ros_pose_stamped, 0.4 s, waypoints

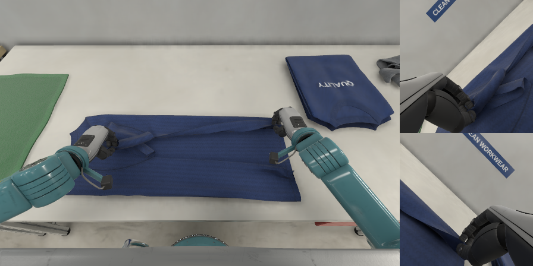R 494 -243 831, 42 0 -91, 91 -1 42, 2, tips 16 41 122, 20 57 124, 4 58 124. L 405 253 847, 26 0 -97, -97 0 -26, 1, tips 16 -42 122, 20 -57 124, 4 -57 124. Base. Head 0 57. Camera 144 0 1331, 54 0 -84, 0 -100 0
right_pose: {position: {x: 0.4938, y: -0.2433, z: 0.8313}, orientation: {x: 0.693, y: 0.689, z: 0.151, w: 0.150}}
right_gripper: {position: 0.0020}
right_thumb: {thumb_x: 0.0161, thumb_y: 0.0408, thumb_z: 0.1218}
right_index: {index_x: 0.0204, index_y: 0.0573, index_z: 0.1238}
right_middle: {middle_x: 0.0040, middle_y: 0.0581, middle_z: 0.1239}
left_pose: {position: {x: 0.4046, y: 0.2534, z: 0.8472}, orientation: {x: -0.701, y: 0.702, z: -0.090, w: 0.093}}
left_gripper: {position: 0.0005}
left_thumb: {thumb_x: 0.0156, thumb_y: -0.0416, thumb_z: 0.1217}
left_index: {index_x: 0.0203, index_y: -0.0570, index_z: 0.1237}
left_middle: {middle_x: 0.0041, middle_y: -0.0571, middle_z: 0.1238}
base: {forward: 0.0000, left: 0.0000, turn_left: 0.000}
head: {pan: 0.001, tilt: 1.000}

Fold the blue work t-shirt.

right_pose: {position: {x: 0.4936, y: -0.2433, z: 0.8293}, orientation: {x: 0.693, y: 0.689, z: 0.152, w: 0.152}}
right_gripper: {position: 0.0006}
right_thumb: {thumb_x: 0.0163, thumb_y: 0.0433, thumb_z: 0.1210}
right_index: {index_x: 0.0203, index_y: 0.0546, index_z: 0.1229}
right_middle: {middle_x: 0.0040, middle_y: 0.0575, middle_z: 0.1237}
left_pose: {position: {x: 0.4027, y: 0.2532, z: 0.8429}, orientation: {x: -0.701, y: 0.702, z: -0.092, w: 0.094}}
left_gripper: {position: 0.0000}
left_thumb: {thumb_x: 0.0160, thumb_y: -0.0438, thumb_z: 0.1210}
left_index: {index_x: 0.0202, index_y: -0.0549, index_z: 0.1230}
left_middle: {middle_x: 0.0041, middle_y: -0.0570, middle_z: 0.1238}
